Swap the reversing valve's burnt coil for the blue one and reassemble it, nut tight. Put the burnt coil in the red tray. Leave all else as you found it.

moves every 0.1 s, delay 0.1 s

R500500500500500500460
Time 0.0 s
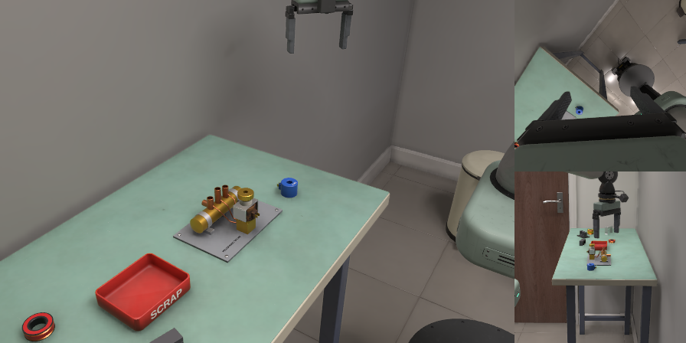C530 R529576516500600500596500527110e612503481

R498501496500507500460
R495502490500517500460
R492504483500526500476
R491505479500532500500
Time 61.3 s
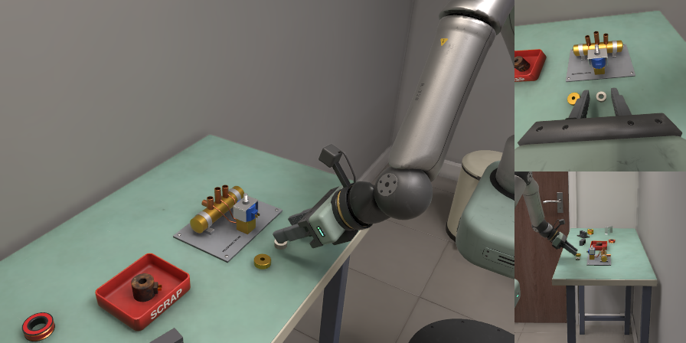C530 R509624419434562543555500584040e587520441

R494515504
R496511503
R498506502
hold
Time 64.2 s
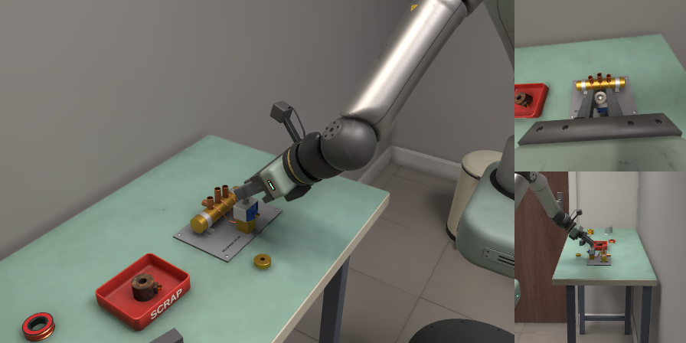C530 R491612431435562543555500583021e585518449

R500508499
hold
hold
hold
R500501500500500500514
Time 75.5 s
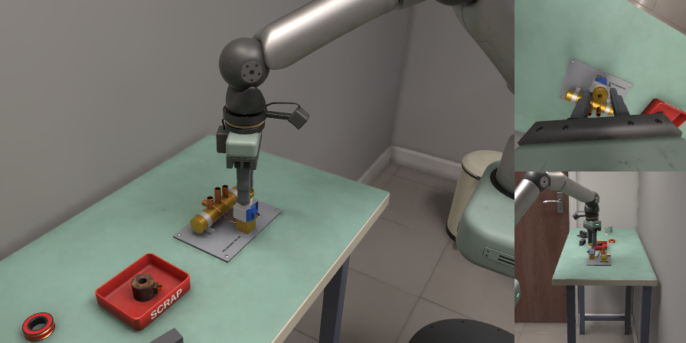C530 R492613430500600500502500400036e575526455

R500500500500446499500
R500500500500446500500
R500500500500446500500
R500500500500447500500
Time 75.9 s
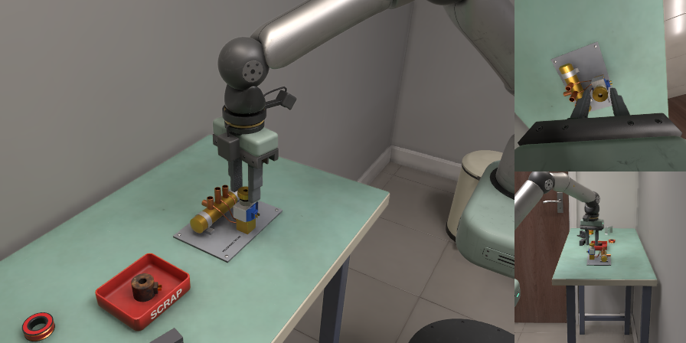C530 R492613430500600500575500434036e573527461

R500500500500446500500
R500500500500446500500
R500500500500446500500
R500500501500446500500
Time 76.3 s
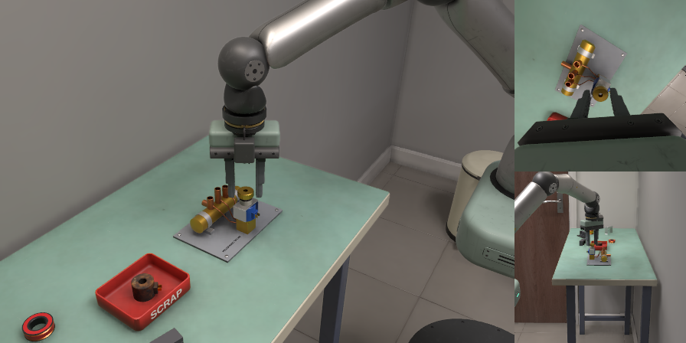C530 R492613429500600500599500511036e571529467

R500500500500446500500
R500500500500446500500
R500500500500446500500
R500500500500447500500
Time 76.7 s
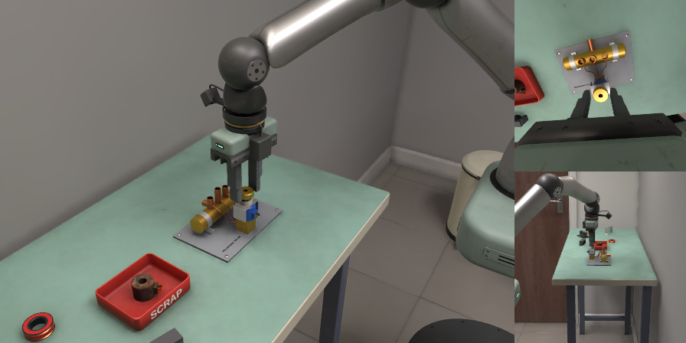C530 R492613430500600500558500581036e569531472

R500500500500453500500
R500500500500463500464
R500500500500489500500
R500500500500516500500
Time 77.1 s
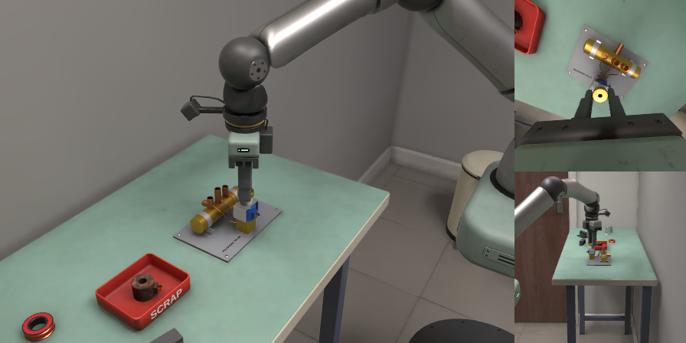C530 R492613430500600500500500600027e567533477

R500500500500536500500
R500500500500549500500
R500501500500554500500
R500501499500553500500
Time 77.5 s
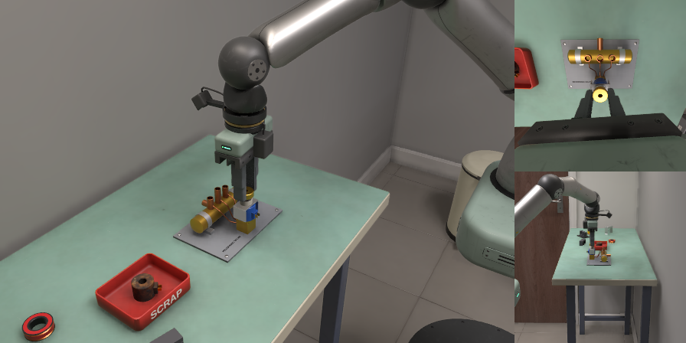C530 R492613430500600500556500583027e568531473

R500500499500554500500
R500500499500554500500
R500500499500554500500
R500500499500554500500
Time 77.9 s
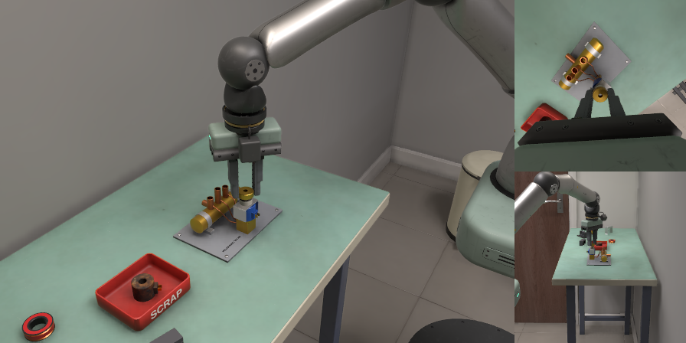C530 R493613430500600500599500514027e570529468

R500500499500554500500
R499500499500554500500
R499500499500554501500
R499500499500554501500
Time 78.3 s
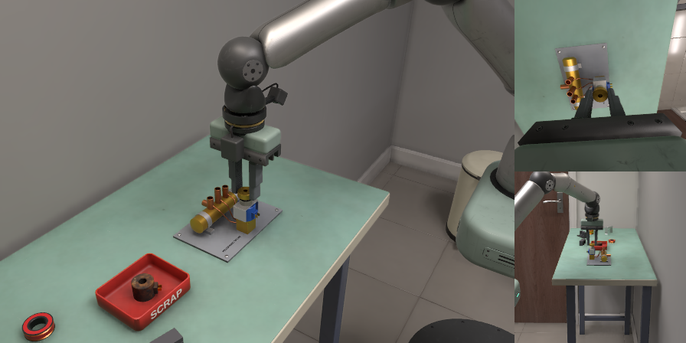C530 R493613430501600500577500436027e572527462

R499500499500554500500
R499500499500554500500
R499500500500554501500
R499500500500554501500
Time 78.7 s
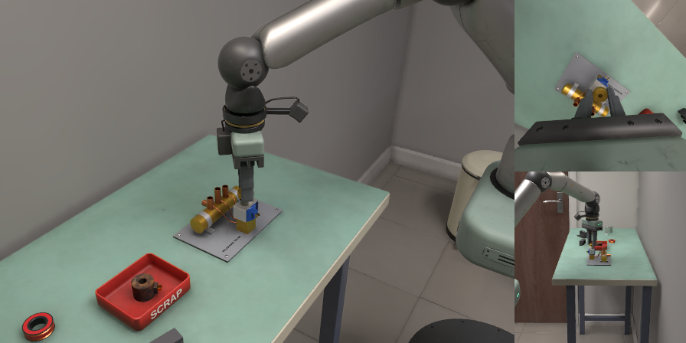C530 R493613430501600500504500400027e574526457

R499500500500554500500
R499500500500554500500
R499500500501554500500
R499500500501553500500
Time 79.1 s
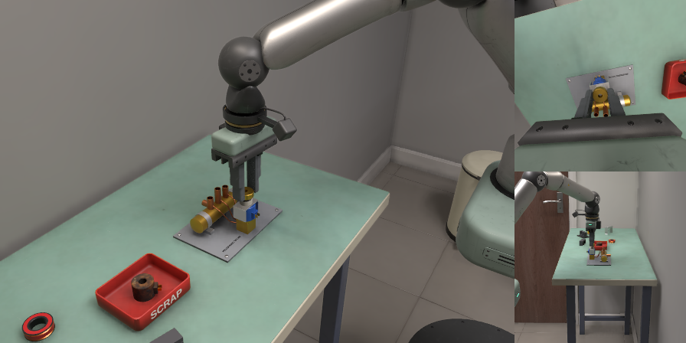C530 R493613430500600500428500430027e576526451

R499501500500554500500
R499501500500554500500
R499500500500554500500
R500500500501554500500
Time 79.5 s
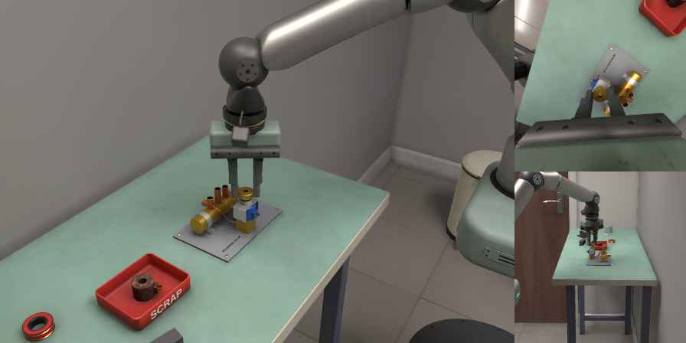C530 R493613430500600500400500506027e577526446

R500500500501554500500
R500500500500553500500
R500500500500547500500
R500500500500539500500
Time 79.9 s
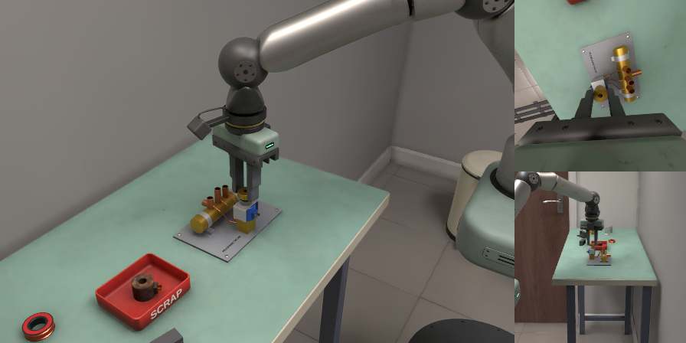C530 R492613430500600500436500577027e578527440

R500500500500523500500
hold
hold
R500500500500489500510
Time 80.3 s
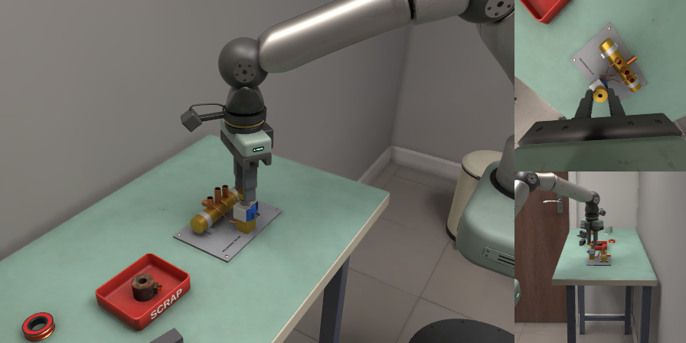C530 R492613430500600500461500592027e579528438

R500500500500476500500
R500500500500462500500
R500500500500451500500
R500500501500447500500
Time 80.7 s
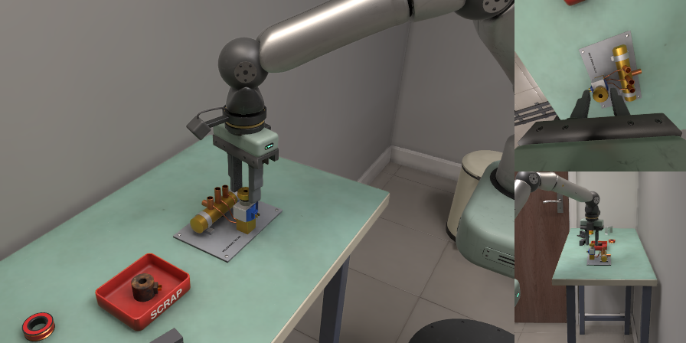C530 R492613429500600500424500566037e578527440

R500500500500446500500
R500500500500446500500
R500500500500446500500
R500500500500446500500
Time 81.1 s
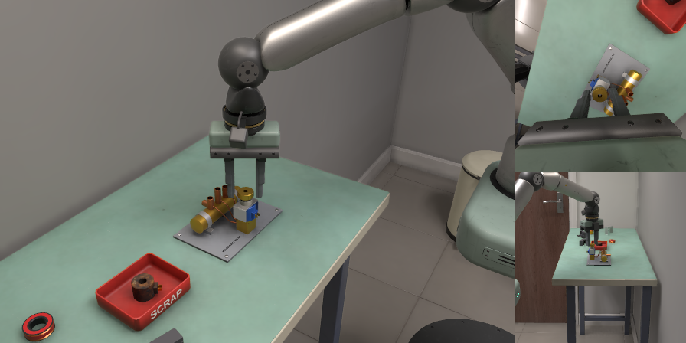C530 R492613430500600500401500488037e577526446

R500500500500446500500
R500500500500446500500
R500500500500446500500
R500500500500446500500
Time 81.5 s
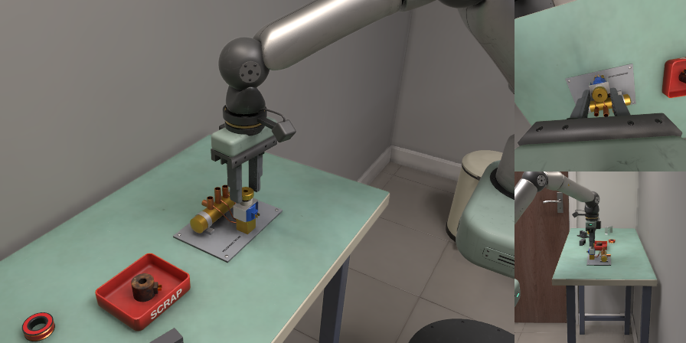C530 R492613430500600500442500418037e576526452

R500500500500446500500
R500501500500446500500
R500500500500446500500
R500500500500447500500
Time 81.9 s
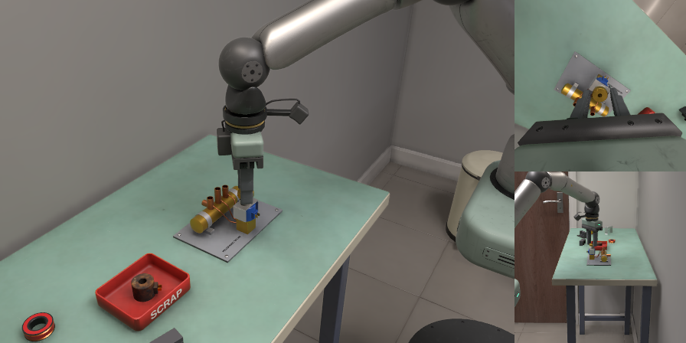C530 R492613429500600500522500403037e574526457

R500500500500446500500
R500501500501446500500
R500500500501446500500
R500500500500446500500
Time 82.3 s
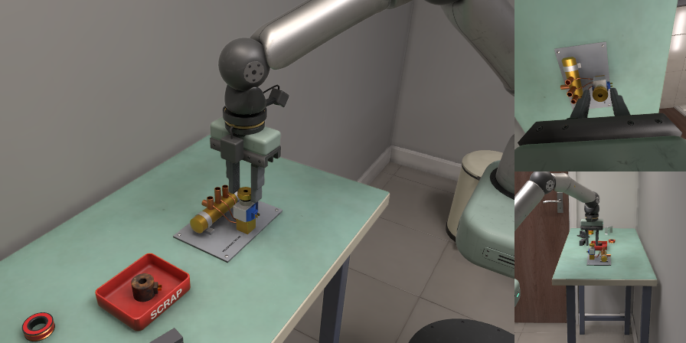C530 R492613429500600500587500451037e572527463

R500500501500447500500
R500500500500446499500
R500500499500446499500
R500500500500446500500
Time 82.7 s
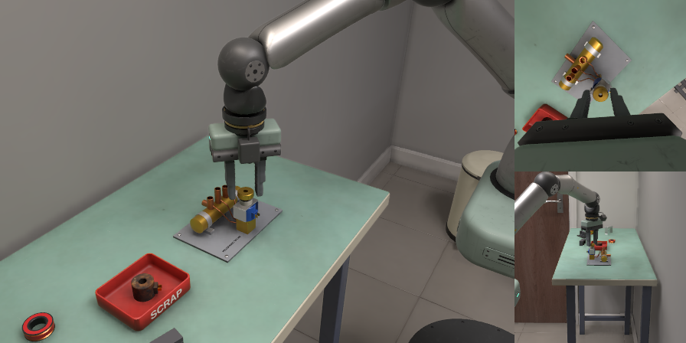C530 R492613430500600500595499532037e570529468

R501500500500446500500
R500501500500446500500
R500501500500447500500
R500500500500453500500
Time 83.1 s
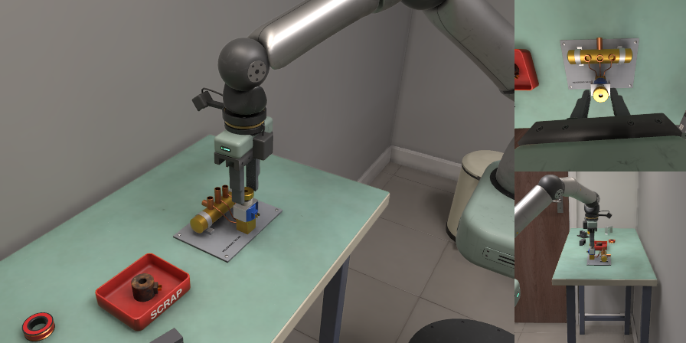C530 R492613430500600501540500592037e568532474

R500500500499463500463
R500500501499489500500
R500500500500516500500
R500500500500536500500
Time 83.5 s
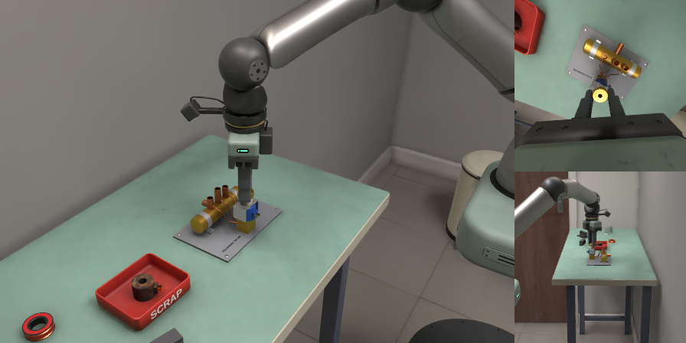C530 R492613430500600500507500600027e567534477

R500500500500549500500
R500500500500554500500
R500500500500554500500
R500500499500554500500
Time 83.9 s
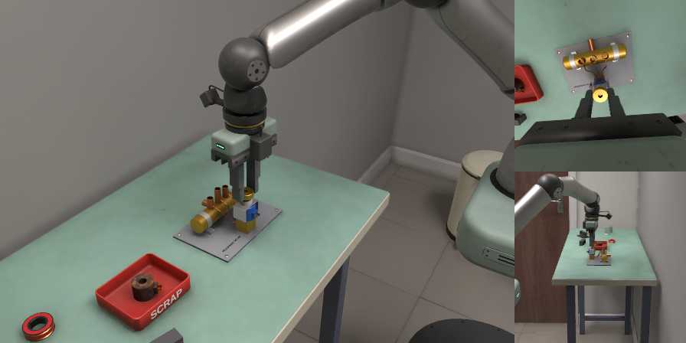C530 R492613430500600500572500569027e569531473

R500500499500554500500
R500500499500554500500
R500500499500553500500
R500500499500554500500
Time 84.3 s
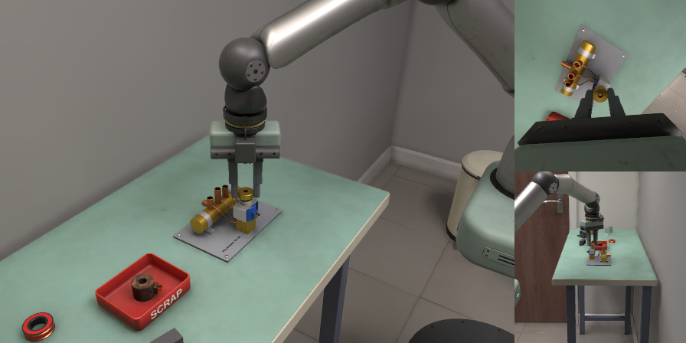C530 R493613430500600500600500493027e571528467

R500500499500554500500
R499500499500554500500
R499500499500554500500
R499500499500554500500
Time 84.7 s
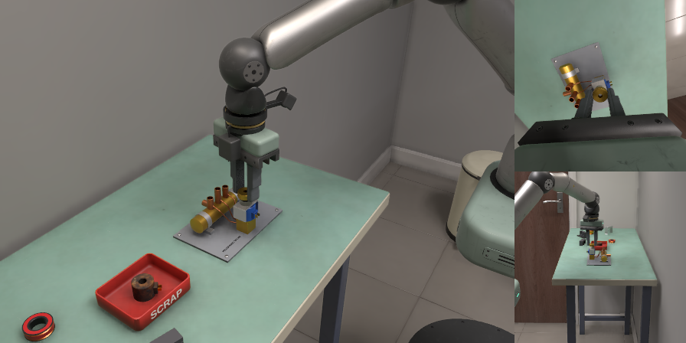C530 R493613430500600500561500421027e573527461

R499500499500554500500
R499500500500554500500
R499500500500554500500
R499500500500554500500
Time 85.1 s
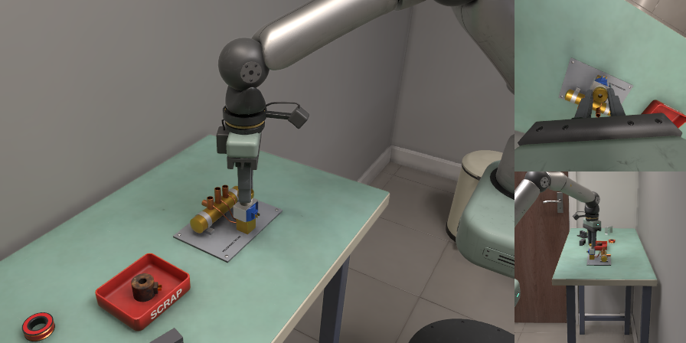C530 R493613430500600500483500401027e574526456

R499500500500554500500
R499500500500554500500
R499500500501554500500
R499500500501554500500
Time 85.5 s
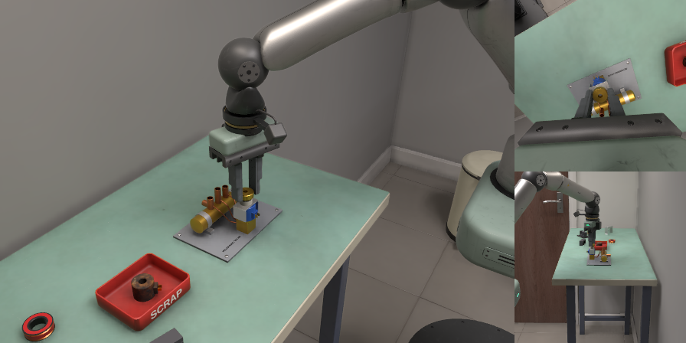C530 R493613430500600499415500447027e576526450

R499500500500554500500
R500500500500554500500
R500500500500554500500
R500500500501554500500
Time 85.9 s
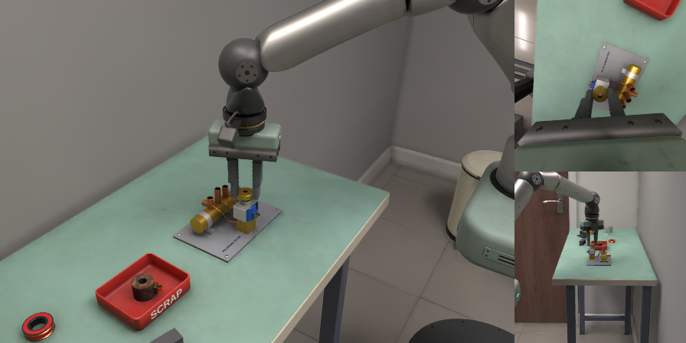C530 R493613430500600500404500527027e577527445

R500500500501553500500
R500500500500548500500
R500500500500539500500
R500500500500522500500
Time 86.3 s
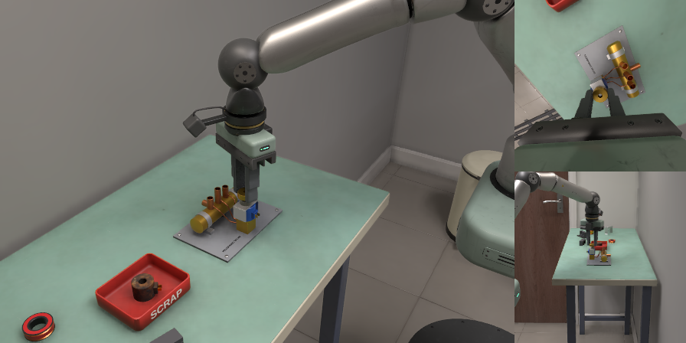C530 R492613430500600500449500586027e578528439

R500500500500507500500
hold
hold
R500500500500489500510
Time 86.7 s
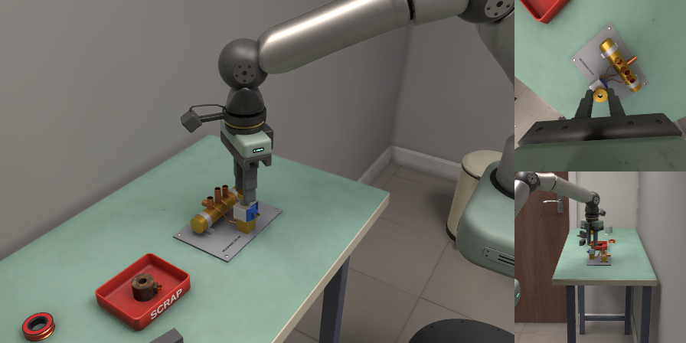C530 R492613430500600500461500592027e579528438

R500500500500476500500
R500500500500463500500
R500500500500452500500
R500500500500448500500
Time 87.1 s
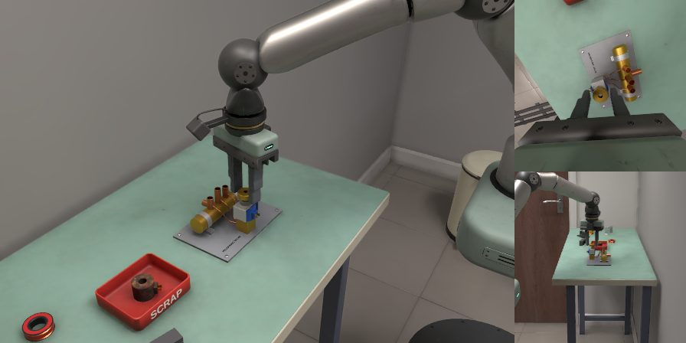C530 R492614430500600500425500566037e578528440

R500500500500448500500
R500500500500448500500
R500500500500448500500
R500500500500448500500
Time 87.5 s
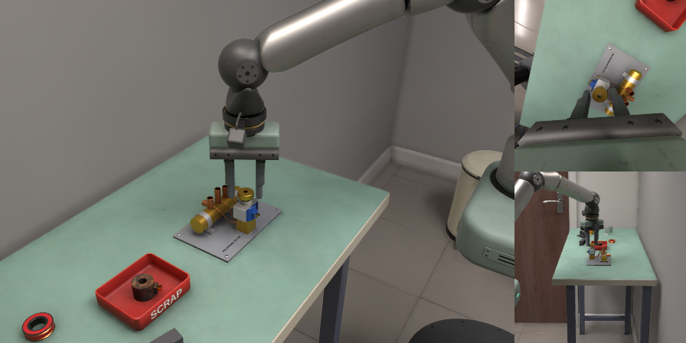C530 R492613430500600500400500491037e577527446

R500500501500448500500
R500500501500448500500
R500500500500448500500
R500500500500448500500
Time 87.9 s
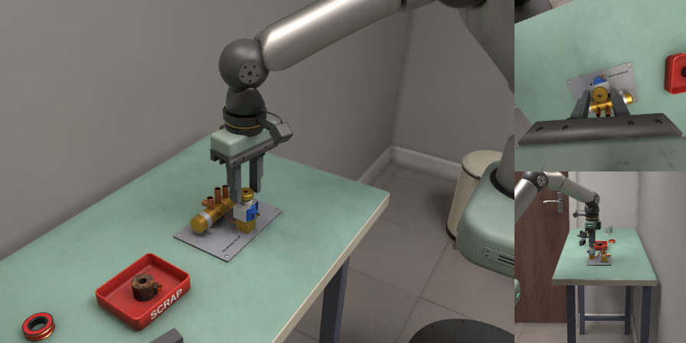C530 R492613430500600500438500422037e576526451

R500500500500448500500
R500500500500448500500
R500500500500448500500
R500500500500448500500e497502508
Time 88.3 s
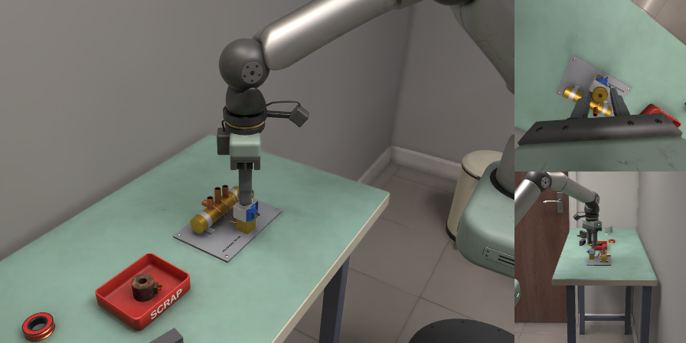C530 R492613430500600500513500401037e574526457

R500500500500448500500
R500500499500447500500
R500500501500448500500
R500500500500448500500
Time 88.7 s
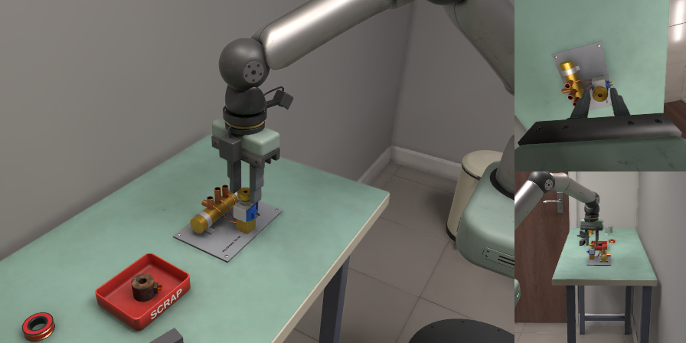C530 R492613430500600500581500441037e573527461

R500500500501448500500
R500500500501448500500
R500501500500448500500
R500501501500448500500
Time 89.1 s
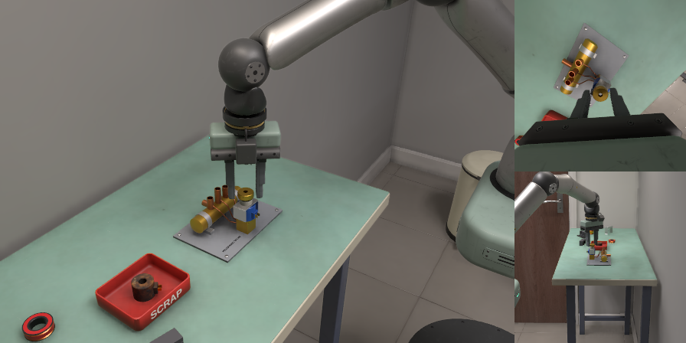C530 R492613429500600500598500518037e571529467

R500500500500449500500
R500499499500453500500
R500500500500463500464
R500500500500489500500
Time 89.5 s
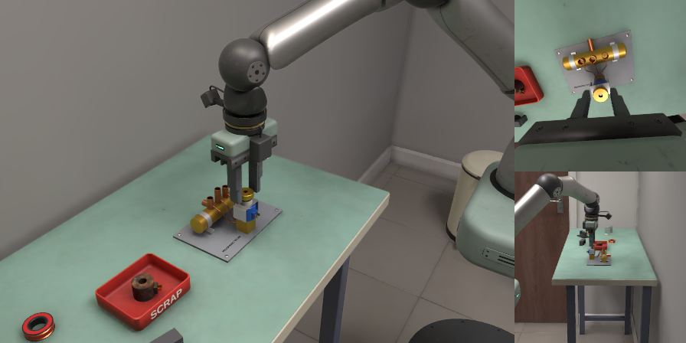C530 R492613430500600500561500579037e569531472

R500500500500516500500
R500500500500536500500
R500500500500548500500
R500500499500552500500
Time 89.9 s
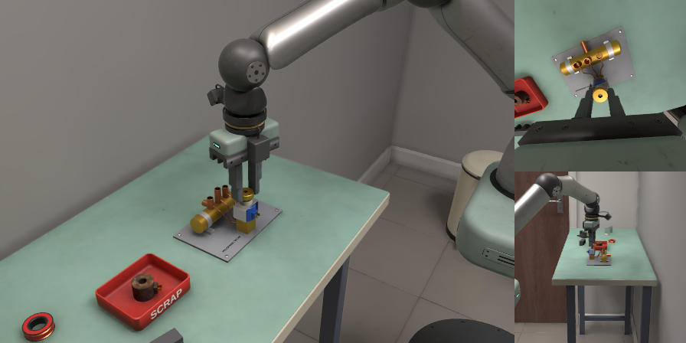C530 R492613430500600500582500557027e569530471

R500500499500552500500
R500500499500552500500
R500500499500552500500
R500500499500553500500
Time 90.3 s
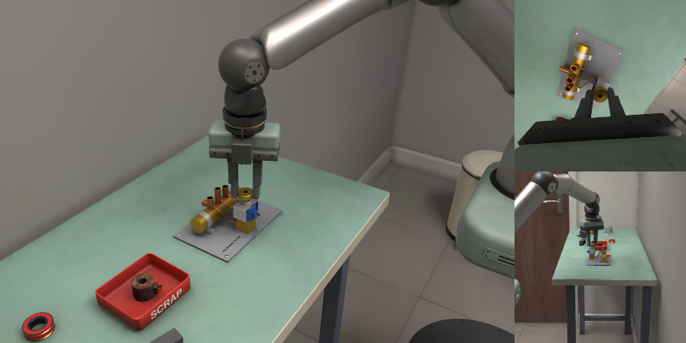C530 R493614430500600500598500480027e571528465

R500500499500552500500
R499500499500552500500
R499500499500552500500
R499500500500552500500
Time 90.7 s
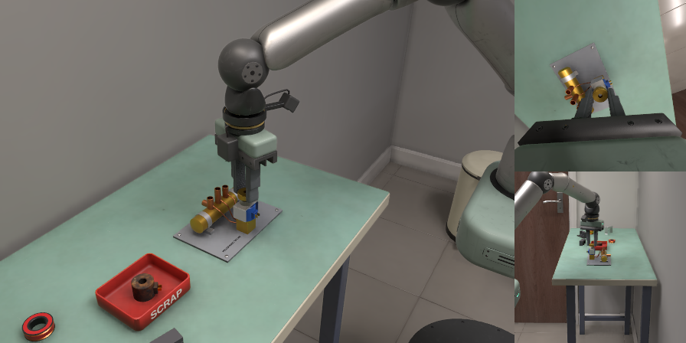C530 R493614430500600500553500415027e573527460

R499500500500553501500
R499500500500553501500
R499500500500552500500
R499500500500552500500
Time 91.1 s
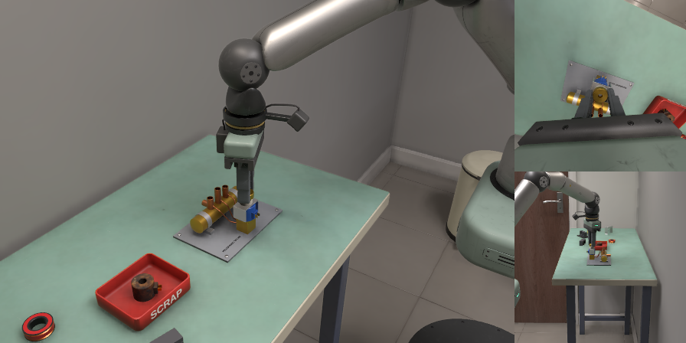C530 R493614430500600500475500403027e575526455

R499500500500552500500
R499500500500552500500
R499500500501553500500
R499500500501553500500
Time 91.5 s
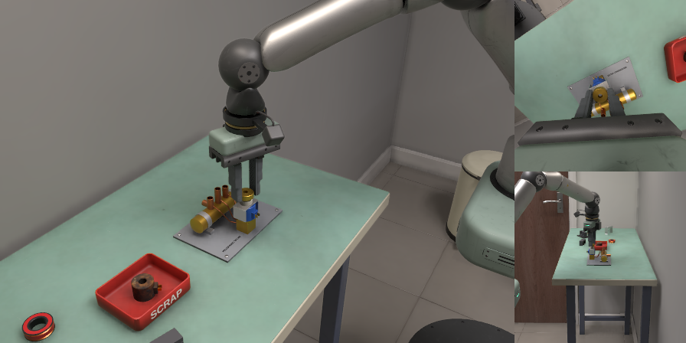C530 R493614430500600499413500451027e576526449

R499500500500552500500
R500500500500548500500
R500500500500540500500
R500500500500524500500
